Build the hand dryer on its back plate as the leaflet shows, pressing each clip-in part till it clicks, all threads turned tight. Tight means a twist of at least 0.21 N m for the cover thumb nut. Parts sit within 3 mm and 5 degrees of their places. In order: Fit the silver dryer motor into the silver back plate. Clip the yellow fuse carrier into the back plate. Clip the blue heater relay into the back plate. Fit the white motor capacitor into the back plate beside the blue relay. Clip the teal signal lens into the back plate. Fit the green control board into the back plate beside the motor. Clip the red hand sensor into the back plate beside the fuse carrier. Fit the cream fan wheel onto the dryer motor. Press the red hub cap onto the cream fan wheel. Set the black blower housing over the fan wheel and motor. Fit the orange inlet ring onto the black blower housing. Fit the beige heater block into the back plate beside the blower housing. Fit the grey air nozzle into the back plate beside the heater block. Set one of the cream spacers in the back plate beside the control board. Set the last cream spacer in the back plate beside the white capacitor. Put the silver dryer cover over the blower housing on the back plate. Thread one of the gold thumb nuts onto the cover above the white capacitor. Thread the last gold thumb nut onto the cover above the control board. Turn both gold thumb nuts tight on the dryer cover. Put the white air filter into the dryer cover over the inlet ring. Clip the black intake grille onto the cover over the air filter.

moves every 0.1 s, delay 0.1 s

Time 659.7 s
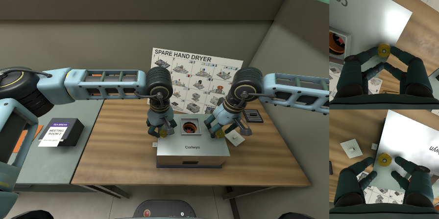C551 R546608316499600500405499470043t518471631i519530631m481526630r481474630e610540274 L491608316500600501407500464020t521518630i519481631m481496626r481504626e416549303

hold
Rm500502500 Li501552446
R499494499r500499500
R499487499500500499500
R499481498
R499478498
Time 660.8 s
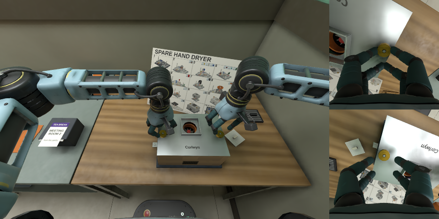C551 R546600315500600500405500470042t519471631i519530631m481529631r481471631e610538274 L491608316500600501407500464020t521518630i519481631m481496626r481504626e416549303

Li501552445
Rt500494502i500505502m500505502r500494502 Li501552445
Rt500483503i500517503m500517503r500482503 Lt497462476i501552445
R499499499t500471501i500529501m500529501r500471501 Li501552445
Rt500470498i500531498m500531498r500469498 Li501552445
Rt500479497i500523497m500523497r500477497 Li502552445
Lt499462476m500537461
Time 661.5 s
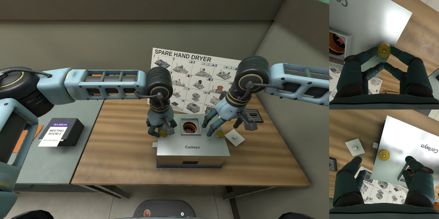C551 R546600316500600500405500470107t519437632i519561632m481560632r481439632e609538274 L491608316500600501407500464021t519518630i519481630m481496626r481504626e416549303

Ri500505499 Lr500463461
Lm500536461r500464461
R501499499500498500500t500506500i500494500m500494500r500505500 Lt499469484i500547463m500529473r500471473
R506500500500489500500t500512500i500488500m500488500r500512500 Lt499489496i500520492m500509493r500491493
R512500502500478500500t500512500i500488500m500488500 L499499499t500501500i500499500m500495500r500505500
R519500503500464500500t500511500i500489500m500489500r500510500 Lt499503500i500497500m500492501r500508501
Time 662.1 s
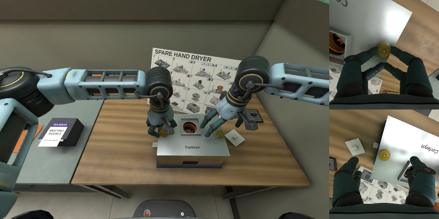C551 R547600316500600500406500465099t519443631i519558631m481558632r481441632e610539273 L491608316500600501407500464022t520519630i519481631m481494625r481505625e416549303

R525500504500454500500t500512499i500489499m500489499r500510499e510505485 Lt499505500i500495500m500491501r500509501
R529501505500447500500t500512494i500488496m500489496r500510499e511505483 L500499499t499511500i500490500m500481504r500519504
R531502505500444500500t500512487i500488490m500489490r500511494 L499497499i500490500m500482504r500518504
R531508505500444499500t500516483i500483483m500483483r500512487 L495488499500497500500t499504501i500495500m500485504r500515504
R530517505501445499500t500513486i500485484m500485484r500517483 L489480499500491500500i500499500
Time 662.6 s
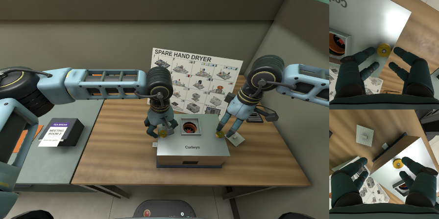C551 R557601318499600500447499415062t519462623i519541626m481541626r481457629e615542266 L491607316500600501406500466044t519530630i519470631m481475629r481524629e416549303

R529535505501445499500t500510490i500488487m500488487r500514485 L478479498500480500500
R529551505500445499500t500509495i500491492m500491492r500510489 L466485498500469500500
R529562504500446499500t500508497i500492495m500492495r500508493 L457492497499460500500
R527564504500449499500t500503499i500493498m500492498r500508496e502513497 L453497498499456500500
R523555503501458500500t500503499i500498499m500498499r500507498 L458500497499460500500
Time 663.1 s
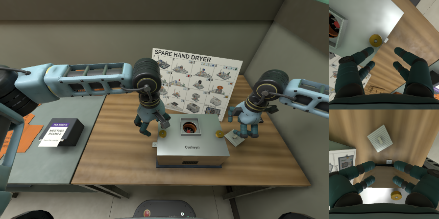C551 R569618320500600499519499402028t519479610i519523610m481523610r481475611e617548263 L481601316500600500423500436042t518529631i519470631m481470631r481530631e404546298

R517543502501467500500i500497500m500497500r500503499 L467501497500469501500
R511526500501480500500t500503499i500497498m500497498r500503498 L480501498500481501500m500501500r500499500
R505513500t500506497i500490495m500490495r500508495
Rt500501500i500499500m500499500r500501500
Rt500499501
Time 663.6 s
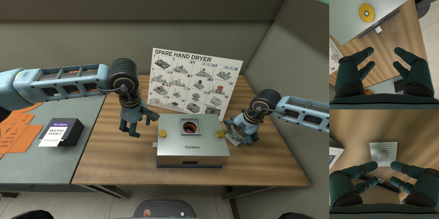C551 R575632321500600500552500415016t519483607i519516607m481516607r481483607e617550263 L471602316500600500450500414042t518529631i519470631m481471631r481529631e397547294

hold
hold
R497512498
R496524498
R496532498
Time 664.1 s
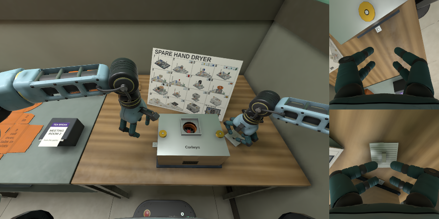C551 R575635321500600500552500415021t519481609i519519609m481519609r481481609e616551264 L471602316500600500450500414042t518529631i519470631m481471631r481529631e397547294

R497531499
R498522499
hold
hold
R500503498
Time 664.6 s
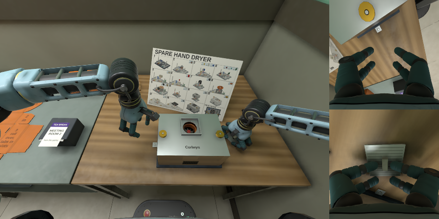C550 R574642322500600500552500415021t519481609i519519609m481519609r481481609e615553267 L471602316500600500450500414042t518529631i519470631m481471631r481529631e397547294

hold
Rt500499501m500501501
Rt500504501i500496501m500496501r500504501
hold
Rt500504501i500496501m500496501r500504501
Rt500505500i500496500m500496500r500505500
Rt500505501i500496501m500496501r500504501
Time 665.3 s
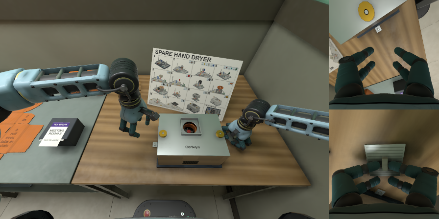C550 R574642322500600500552500415012t519486609i519514608m481514608r481485608e615553267 L471602316500600500450500414042t518529631i519470631m481471631r481529631e398547294

Rt500504501i500501501m500496501r500504501
Rm500496501r500504501
R500502499500499500500t500498501m500496501r500504501
Rm500496501r500504501
Rm500496501r500504501
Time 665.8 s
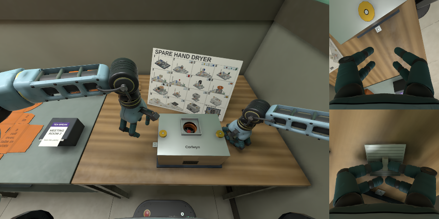C550 R574642322500600500553500415008t519490609i519514608m481508609r481492609e615553267 L471602316500600500450500414042t518529631i519470631m481471631r481529631e398547294

R500502499500500500500t500504498i500494497m500496497r500504497
Rt500512491i500483487m500486486r500514486
Rt500518484i500476475m500479474r500521474
Rt500517483i500476473m500478472r500522472
Rm500479474r500522474
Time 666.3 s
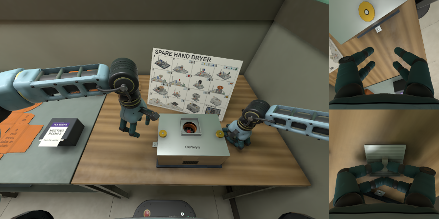C551 R574643321500600500553500415002t519492606i519511606m481504606r481495606e615553266 L471602316500600500450500414042t518529631i519470631m481471631r481529631e397547294

Rt500516485i500476475r500521475
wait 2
R497485499500501500500
R494469499
R488448499500503500500
R482435499500505500500e501483496
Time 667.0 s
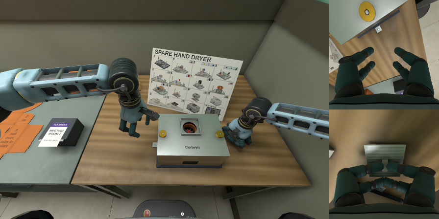C551 R573636321500600501552500414002t519492607i519511607m481504606r481496606e616551265 L471602316500600500450500414042t518529631i519470631m481471631r481529631e397547294

R474428499500507500500e499478501
R467428499499508500500
R454438498499511500500
R442451498499514500500
R430467498499518500500
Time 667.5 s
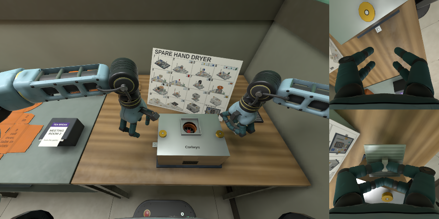C551 R559610321500600501541501409002t519492607i519511607m481504606r481496606e613543269 L471602316500600500450500414042t518529631i519470631m481471631r481529631e397547294

R423480498499520500500
R419490497500521501500e453484552
R418495497500521501500
R420497497500520501500
R426499497500519501500
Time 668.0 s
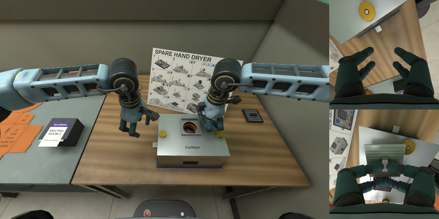C551 R528605321501600500514500401002t519492607i519511607m481504606r481496606e596537288 L471602316500600500450500414042t518529631i519470631m481471631r481529631e398547294

R440504497500515501500
R456509497500511501500
R474508498
hold
R496502499
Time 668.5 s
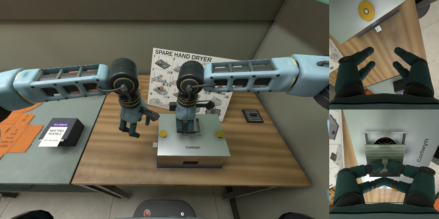C551 R511607320501600500499500400002t519492607i519511607m481504606r481496606e582537297 L471602315500600500450500414042t518529631i519470631m481471631r481529631e398547294

R500500499501501501500
R500500499
hold
hold
R502500499
R504500499499500500500
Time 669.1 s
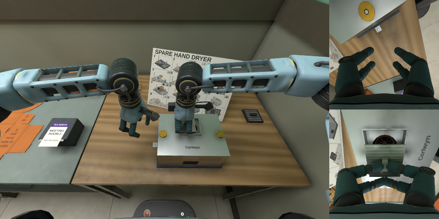C551 R511607320500600500499500400002t519492607i519511607m481504606r481496606e583537297 L471602315500600500450500414042t518529631i519470631m481471631r481529631e398547294

R506501499
R507501499
R508501498499499500500
R508501498
R508501498
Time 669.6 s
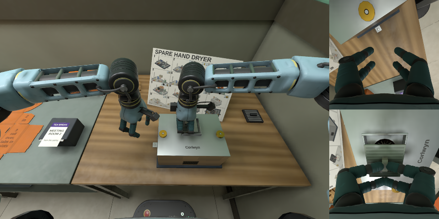C551 R513608320500600499499499400002t519492607i519511607m481504606r481496606e585538296 L471602315500600500450500414042t518529631i519470631m481471631r481529631e398547294

R507501499499500500500
R505502499
R503503499
R502504499
R501504499
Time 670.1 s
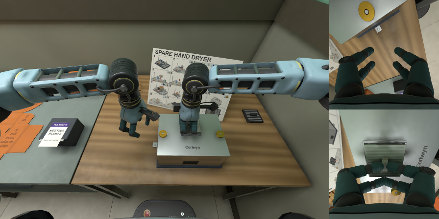C551 R516608320500600498499498400002t519492607i519511607m481504606r481496606e586538295 L471602315500600500450500414042t518529631i519470631m481471631r481529631e398547294

hold
R500502499
hold
hold
hold
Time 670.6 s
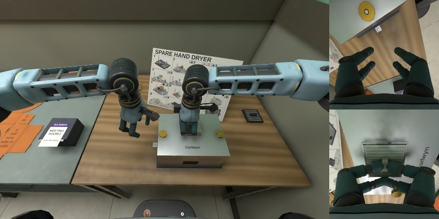C551 R516610320500600498499498400002t519492607i519511607m481504606r481496606e586539295 L471602315500600500450500414042t518529631i519470631m481471631r481529631e398547294

hold
hold
hold
R501500499
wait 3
R501500499500500505500
R501500499500500510500
R501501499500500514500
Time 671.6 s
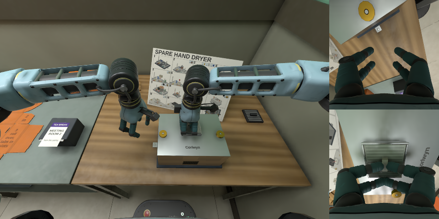C551 R516610320496600498499498400002t519492607i519511607m481504606r481496606e588540294 L471602315500600500450500414042t518529631i519470631m481471631r481529631e398547294

R501501499500500515500i500477474
R500502499500500514500
R500502499500500513500e518506488
R499502499500500511500
R499502499501500509500
